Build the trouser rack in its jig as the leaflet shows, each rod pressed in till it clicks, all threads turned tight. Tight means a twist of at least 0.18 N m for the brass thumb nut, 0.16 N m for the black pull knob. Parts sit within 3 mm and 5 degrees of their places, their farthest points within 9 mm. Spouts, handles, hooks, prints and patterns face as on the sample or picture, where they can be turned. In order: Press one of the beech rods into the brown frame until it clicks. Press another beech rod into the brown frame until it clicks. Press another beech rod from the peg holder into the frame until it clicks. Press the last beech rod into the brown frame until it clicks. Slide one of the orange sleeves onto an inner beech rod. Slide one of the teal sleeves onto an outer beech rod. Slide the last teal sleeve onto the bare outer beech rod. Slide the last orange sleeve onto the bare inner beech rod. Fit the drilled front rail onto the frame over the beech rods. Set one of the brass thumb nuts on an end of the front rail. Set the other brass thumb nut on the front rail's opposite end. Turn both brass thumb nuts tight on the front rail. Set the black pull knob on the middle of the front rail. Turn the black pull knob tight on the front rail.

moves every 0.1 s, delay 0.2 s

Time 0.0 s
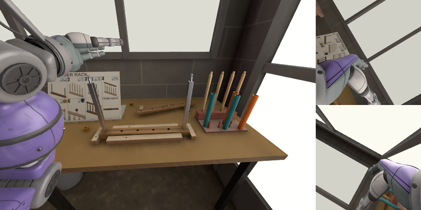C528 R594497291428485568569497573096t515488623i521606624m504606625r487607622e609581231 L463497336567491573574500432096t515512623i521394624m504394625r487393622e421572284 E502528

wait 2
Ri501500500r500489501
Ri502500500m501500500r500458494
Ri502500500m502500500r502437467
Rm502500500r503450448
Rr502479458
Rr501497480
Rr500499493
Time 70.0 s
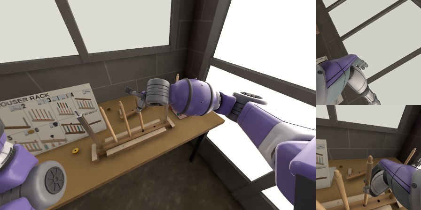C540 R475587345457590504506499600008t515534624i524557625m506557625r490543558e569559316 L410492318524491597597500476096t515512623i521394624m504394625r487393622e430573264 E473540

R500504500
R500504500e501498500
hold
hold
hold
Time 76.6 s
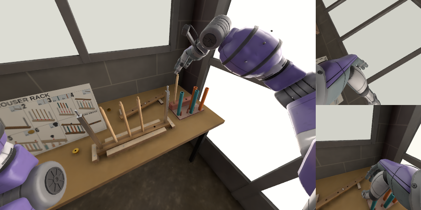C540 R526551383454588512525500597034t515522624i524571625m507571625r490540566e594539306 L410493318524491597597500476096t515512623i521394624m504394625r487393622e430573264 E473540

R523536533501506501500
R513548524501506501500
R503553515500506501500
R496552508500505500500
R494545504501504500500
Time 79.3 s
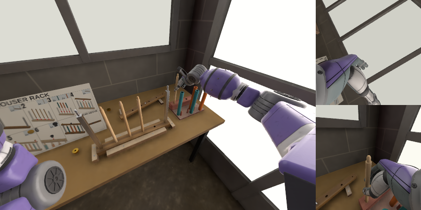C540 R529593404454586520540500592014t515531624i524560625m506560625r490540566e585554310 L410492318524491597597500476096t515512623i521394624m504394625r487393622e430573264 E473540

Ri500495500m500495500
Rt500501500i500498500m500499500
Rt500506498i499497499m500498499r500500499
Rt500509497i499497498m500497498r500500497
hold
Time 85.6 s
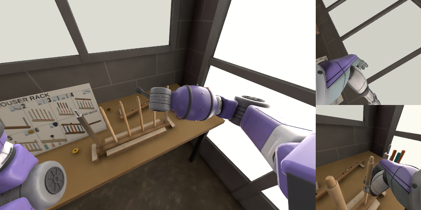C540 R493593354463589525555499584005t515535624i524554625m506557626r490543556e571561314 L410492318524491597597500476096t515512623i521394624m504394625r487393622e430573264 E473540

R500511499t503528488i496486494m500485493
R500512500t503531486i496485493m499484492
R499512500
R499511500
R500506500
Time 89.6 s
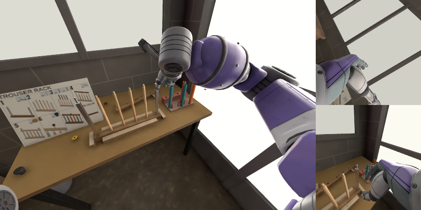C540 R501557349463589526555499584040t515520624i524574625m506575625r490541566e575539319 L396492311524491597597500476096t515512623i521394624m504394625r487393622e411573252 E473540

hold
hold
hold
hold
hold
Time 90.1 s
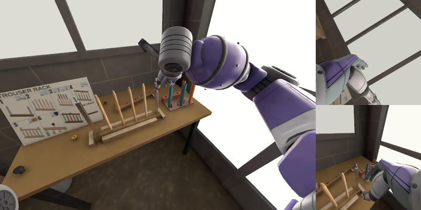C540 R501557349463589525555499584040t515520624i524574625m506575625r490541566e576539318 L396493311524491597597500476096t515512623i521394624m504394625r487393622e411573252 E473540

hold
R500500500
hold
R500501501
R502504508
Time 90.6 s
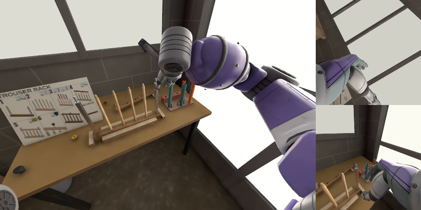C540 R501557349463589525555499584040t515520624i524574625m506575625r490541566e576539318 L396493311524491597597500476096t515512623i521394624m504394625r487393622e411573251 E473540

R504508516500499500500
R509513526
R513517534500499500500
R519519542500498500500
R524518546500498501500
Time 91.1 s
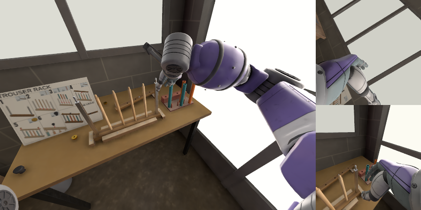C540 R504562359463589524554499584040t515520624i524574625m506575625r490541566e580541316 L396493311524491597597500476096t515512623i521394624m504394625r487393622e411573251 E473540

R531515547501498501500
R536512544501498501500e520497487
R540508541501497500500e520494487
R543504538
R547501536501498501500
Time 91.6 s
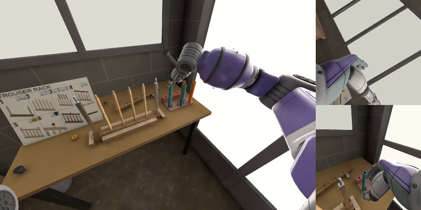C540 R520569381461589523550500587040t515520624i524574625m506575625r490541566e589541310 L396493311524491597597500476096t515512623i521394624m504394625r487393622e411573251 E473540

R548499533501498501500
R550499533500498500500
R550499533500498500500
R548500532501498500500
R548502532501498500500
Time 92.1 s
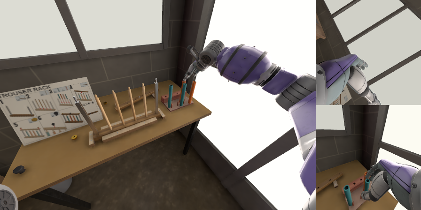C540 R542569398460589521547500589040t515520624i524574625m506575625r490541566e595540306 L396493311524491597597500476096t515512623i521394624m504394625r487393622e411573251 E473540

R547509531501498500500e493499507
R544518530500498501500
R537532525500497501500
R525543518501497500500
R514546510501498499500
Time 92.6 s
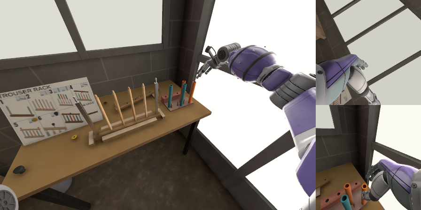C540 R567577415457588519542501591040t515520624i524574625m506575625r490541566e590541309 L396493311524491597597500476096t515512623i521394624m504394625r487393622e411573251 E473540

R504542503
R499532500500499500500
R498523499
R499512499
hold
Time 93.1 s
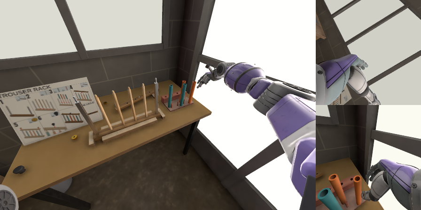C540 R571595417457588518539500592040t515520624i524574625m506575625r490541566e586548311 L396493311524491597597500476096t515512623i521394624m504394625r487393622e411573251 E473540

hold
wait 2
R494506503
R489513505t500503500i500498500m500498500
R486516506i500499500m500499500
R489513505t500507499i500498500m500497500r500500499
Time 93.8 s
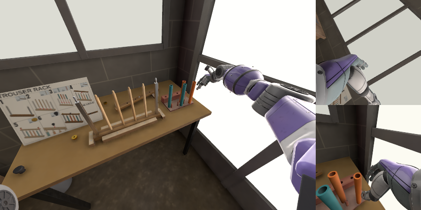C540 R570597417457588519539500592040t515520624i524574625m506575625r490541566e585549311 L396493311524491597597500476096t515512623i521394624m504394625r487393622e411573251 E473540

R490509504t500502500i500497500m500497500r500499500
R492506503t500503500i500499500m500499500
R495503502t500499500i500499500m500499500
Rt500501500m500499500
Rt500505499i500497500m500497499r500501498
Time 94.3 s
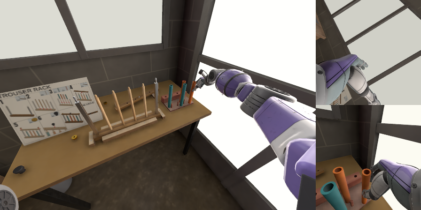C540 R564603419457588518539500592031t515525624i524571625m506571625r490540566e579552314 L396493311524491597597500476096t515512623i521394624m504394625r487393622e411573251 E473540

R500500500t500502500i500496500m500496500r500500501
Rt500503500i500496500m500496500r500500501
Rt500502501i500496500m500497501
Ri500496500m500496500
Rt500503500i500496500m500496500
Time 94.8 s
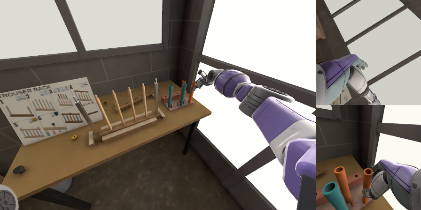C540 R564604420457588519539500592024t515528624i524567625m506567625r490540566e579552314 L396493311524491597597500476096t515512623i521394624m504394625r487393622e412573251 E473540

Rt500502500i500496500m500495500
Rt500500499i500501500m500495500
Rt500504499i500499500m500500499
Rt501510498i499497499m500499499r500500498
Rt500509498i499497499r500500497
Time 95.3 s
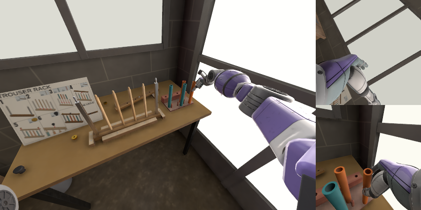C540 R564604420457588518539500592020t515528625i524564625m506562626r490540566e579552314 L396493311524491597597500476096t515512623i521394624m504394625r487393622e411573251 E473540

Rt500505499r500500497
Rt500505499m500497499r500500497
Rr500500497
hold
Rr500501498
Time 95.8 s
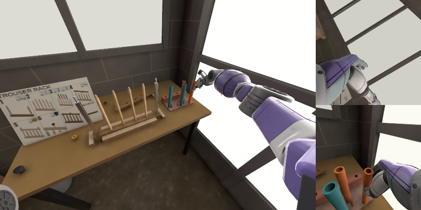C540 R564604420457588518539500592019t515530624i523564625m506563625r490540561e579552314 L396493311524491597597500476096t515512623i521394624m504394625r487393622e411573251 E473540

R500499500
R500492500
R500483500
R500471500
R499461500500499500500r500501499
R497453498501498500500t501506498e512479497
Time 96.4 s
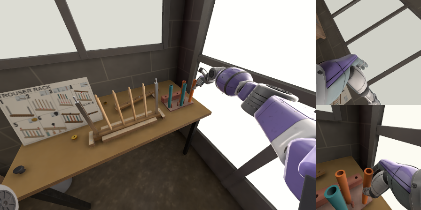C540 R564597420457588518539500592019t515530624i523564625m506563625r490541560e581549313 L396493311524491597597500476096t515512623i521394624m504394625r487393622e411573251 E473540

R494448495501498500500t501507498i500496499m500496498r500501498
R492445493501498499500t501508498
R491445493501497499500r500501498
R489445493502496499500
R486447492502497500500
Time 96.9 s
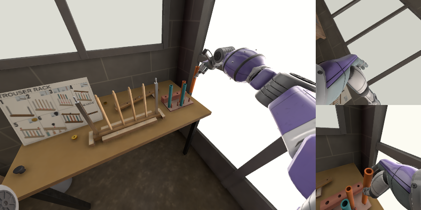C540 R560570417457589519536498593018t515530624i524563625m506563625r490543557e586539312 L396493311524491597597500476096t515512623i521394624m504394625r487393622e412573251 E473540

R480449490502497500500
R474453487502496499500
R466460484501496499500e497487502
R460465483501496499500e495487503
R456473481502496499500
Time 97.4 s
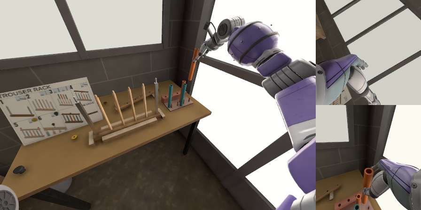C540 R549545411457588519530494595018t515530624i524563625m506563625r490543556e586532312 L396493311524491597597500476096t515512623i521394624m504394625r487393622e412573251 E473540

R453479480502496499500
R450486479501497500500
R449489479501497500500t501506498m500497499
R448491479502497499500t501505499i499497499
R449491480502497499500t501506499e482495509
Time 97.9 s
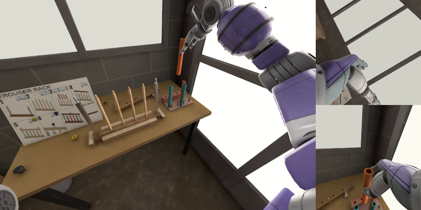C540 R525535401458588519525491596018t515530624i524563625m506563625r490543556e581530315 L396493311524491597597500476096t515512623i521394624m504394625r487393622e411573251 E473540

R449492480501497499500m500498499r500499501e481493508
R449491479501496500500
R449491479501496500500
R448490479501497499500t501507498m500497499
R448490479501497499500
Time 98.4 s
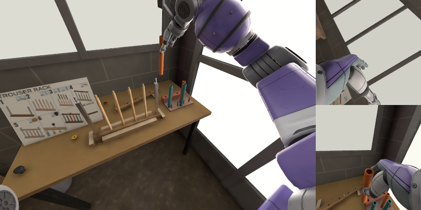C540 R498530390458588520519487597018t515530624i524564625m506563625r490542557e570527320 L396493311524491597597500476096t515512623i521394624m504394625r487393622e412573251 E473540

R449491478502497499500
R450492478502497499500i500496499e466491506
R449492477502497499500e464487504
R452493475502497500500r500501499
R452494471502496500500t501507498i499496499m500496498
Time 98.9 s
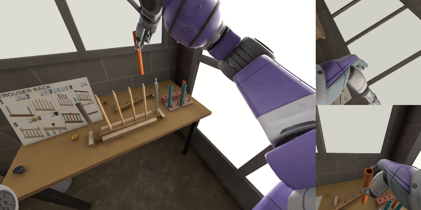C540 R472526379459589520514484598018t515530624i524564625m506563625r490542557e552523324 L396493311524491597597500476096t515512623i521394624m504394625r487393622e411573251 E473540

R457499467501496499500
R459500462502497499500r500500499e472492498
R467503459502497499500t501508498e478496498
R475506460501497499500e481498498
R484512468t500505499i500497500m500498500r500500501
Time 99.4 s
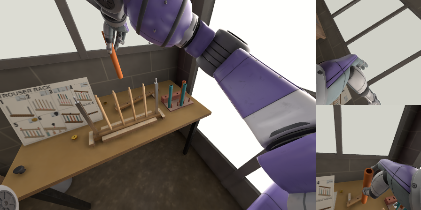C540 R450525361458588521508480598018t516530624i524564625m506563624r490543556e537520323 L396493311524491597597500476096t515512623i521394624m504394625r487393622e412573251 E473540

R491516479500498500500
R496519489500499500500r500499502
R499515496t501505499i499497499
R500510499
hold
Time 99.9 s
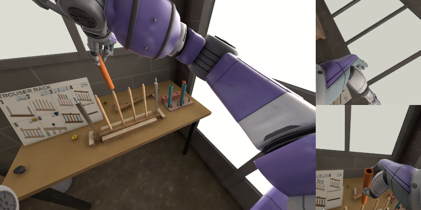C540 R445533350458589520505480598018t515530624i524563626m507563625r490542558e533524324 L396493311524491597597500476096t515512623i521394624m504394625r487393622e412573251 E473540

hold
hold
hold
Rt501506499m499497499
hold
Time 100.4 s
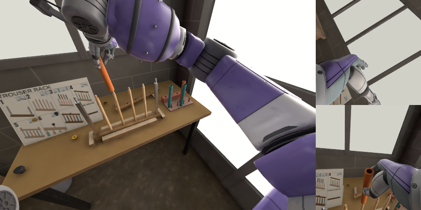C540 R445534350458589520505480598019t516530624i524563625m507563625r490542558e534524324 L396493311524491597597500476096t515512623i521394624m504394625r487393622e412573251 E473540

Rt501507499i500496499
hold
Rm500497499r500500499
Rt500508498i499496499
Rr500501499
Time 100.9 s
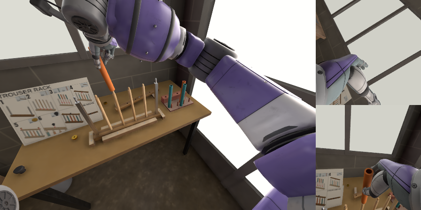C540 R445534350458589520505480598018t516530625i524563625m506562625r490542558e534524324 L396493311524491597597500476096t515512623i521394624m504394625r487393622e412573251 E473540

hold
Rt501508498i499495499
R500502500
R501505500
R501506500501500501500
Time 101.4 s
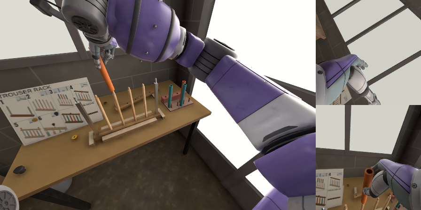C540 R445534350458589520505480598018t515530625i524563626m506562625r490543557e534524324 L396493311524491597597500476096t515512623i521394624m504394625r487393622e412573251 E473540

R501506500
R500506500
R500506498
R500505497
R500505497
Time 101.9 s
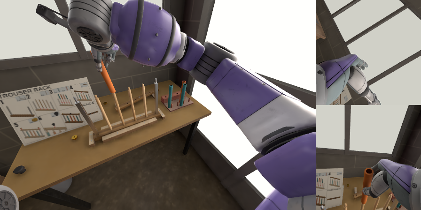C540 R445537350457588521505479598018t515530625i524563626m506562625r490543557e535526324 L396493311524491597597500476096t515512623i521394624m504394625r487393622e412573251 E473540

R500505498
R500505500499500500500
R500504503498500500500
R500503505497500500500
R501503506496500500500
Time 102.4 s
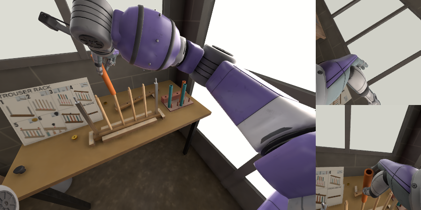C540 R445540350457588520505480598018t515530625i524563626m506562625r490543557e535528324 L396493311524491597597500476096t515512623i521394624m504394625r487393622e412573251 E473540

R501503506496500500500
R500503506496500500500
R500502505496500501500
R500502505496500501500
R501503506497500500500
